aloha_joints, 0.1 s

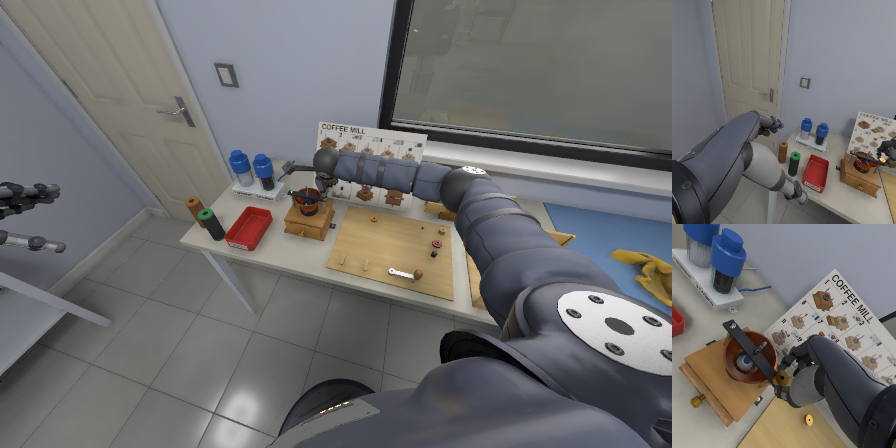R joints 71 37 -79 82 41 -72 71, 671 -227 161, 0 1 -100, 94 -34 0, 9, tips 10 30 125, 19 64 126, 7 45 70, -10 42 61, -22 41 56. L joints 21 55 9 115 79 -62 39, 542 296 401, 28 -70 -65, -95 -12 -28, 96, tips 15 12 123, 21 -106 124, 4 -106 125, -13 -107 122, -28 -104 102. Torso joints 784. Base. Head -24 49. Camera 122 -31 672, 60 -27 -75, -41 -91 0
[0.362, 0.952, 0.149, 2.000, 1.376, -1.079, 0.678, 1.00, 0.015, 0.012, 0.123, 0.021, -0.106, 0.124, 0.004, -0.106, 0.125, -0.013, -0.107, 0.122, -0.028, -0.104, 0.102, 1.237, 0.647, -1.382, 1.436, 0.708, -1.256, 1.236, 0.10, 0.010, 0.030, 0.125, 0.019, 0.064, 0.126, 0.007, 0.045, 0.070, -0.010, 0.042, 0.061, -0.022, 0.041, 0.056, 0.784, 0.000, 0.000, 0.000, -0.418, 0.853]

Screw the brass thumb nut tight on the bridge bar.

[0.361, 0.952, 0.150, 2.001, 1.377, -1.079, 0.677, 1.00, 0.015, 0.012, 0.123, 0.021, -0.106, 0.124, 0.004, -0.106, 0.125, -0.013, -0.107, 0.122, -0.028, -0.104, 0.102, 1.237, 0.647, -1.382, 1.437, 0.708, -1.257, 1.237, 0.00, 0.015, 0.030, 0.125, 0.015, 0.065, 0.126, 0.007, 0.045, 0.070, -0.010, 0.042, 0.061, -0.022, 0.041, 0.055, 0.784, 0.000, 0.000, 0.000, -0.417, 0.853]
